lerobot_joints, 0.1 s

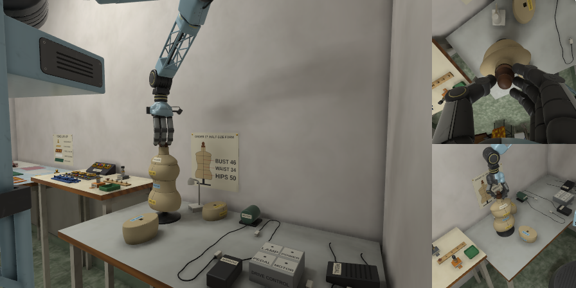R joints 42 63 60 108 -68 56 -167, 695 8 367, -1 0 -100, -78 -62 0, 33, tips 0 -28 175, 30 25 177, 0 29 178, -30 24 177. Torso joints 761. Camera -273 -475 415, 97 23 -6, 23 -97 0
{"j1.pos": 41.7, "j2.pos": 62.8, "j3.pos": 60.0, "j4.pos": 107.6, "j5.pos": -68.0, "j6.pos": 55.9, "j7.pos": -167.0, "grip.pos": 22, "thumb_x.pos": 0.0, "thumb_y.pos": -28.1, "thumb_z.pos": 175.0, "index_x.pos": 30.3, "index_y.pos": 24.7, "index_z.pos": 176.7, "middle_x.pos": 0.0, "middle_y.pos": 28.6, "middle_z.pos": 177.9, "ring_x.pos": -30.3, "ring_y.pos": 24.5, "ring_z.pos": 176.7, "t1.pos": 760.7}

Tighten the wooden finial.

{"j1.pos": 41.1, "j2.pos": 61.9, "j3.pos": 58.9, "j4.pos": 107.4, "j5.pos": -66.9, "j6.pos": 54.8, "j7.pos": -156.7, "grip.pos": 12, "thumb_x.pos": 0.0, "thumb_y.pos": -19.2, "thumb_z.pos": 172.3, "index_x.pos": 30.3, "index_y.pos": 22.3, "index_z.pos": 176.1, "middle_x.pos": 0.0, "middle_y.pos": 21.7, "middle_z.pos": 176.0, "ring_x.pos": -30.3, "ring_y.pos": 21.5, "ring_z.pos": 176.7, "t1.pos": 760.5}
